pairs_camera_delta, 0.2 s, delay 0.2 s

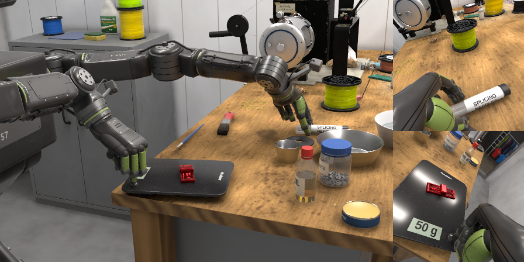R -134 100 1055, 4 94 34, 92 10 -39, 0, tips 21 44 80, 18 46 124, 6 44 74, -10 40 66, -22 39 60. L 291 -10 1342, 41 88 25, -19 35 -92, 28, tips 15 -25 125, 24 -68 126, 7 -68 125, -10 -40 66, -21 -39 60. Camera 483, -4 -94 -34

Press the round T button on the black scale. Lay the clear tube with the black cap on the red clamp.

R: position x=-1 y=-25 z=-9 rotation rx=+0.0 ry=+0.0 rz=+0.1 index index_x=+0 index_y=+2 index_z=+1 middle middle_x=+0 middle_y=-1 middle_z=+0 ring ring_x=+0 ring_y=+0 ring_z=+0 little little_x=+0 little_y=+0 little_z=+1 | L: position x=+0 y=+3 z=+0 rotation rx=-0.1 ry=+0.0 rz=+0.2 grip=-21 thumb thumb_x=-1 thumb_y=-2 thumb_z=+0 index index_x=+0 index_y=+4 index_z=+0 middle middle_x=+0 middle_y=+7 middle_z=+0 ring ring_x=+0 ring_y=+0 ring_z=+0 little little_x=+0 little_y=+0 little_z=+0
